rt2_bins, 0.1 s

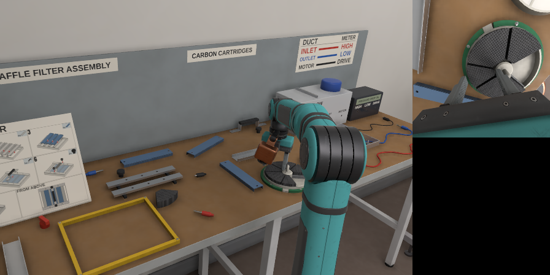R 431 -460 48, 0 0 -100, -96 -27 0, 64. Base. Camera -129 664 743, 56 -70 -44, -77 -64 4

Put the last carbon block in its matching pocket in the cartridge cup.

0 132 135 143 128 128 126 106 128 128 128
